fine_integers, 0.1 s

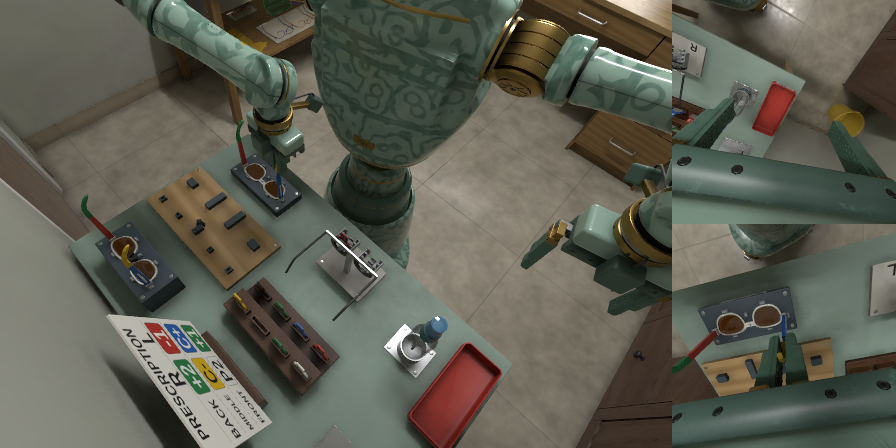R 360 -95 146, 0 0 -100, 22 97 0, 6. L 398 434 310, 0 0 -100, 0 100 0, 110. Base. Camera 736 235 759, -45 -22 -86, -53 85 6
35953,-9452,14601,-3528,-31199,-58,586,39782,43409,30974,10,-31410,6,11000,0,0,0

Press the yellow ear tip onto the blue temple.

35955,-9528,14161,-3527,-31234,-36,0,39776,43410,30970,11,-31414,5,11000,-4,14,1
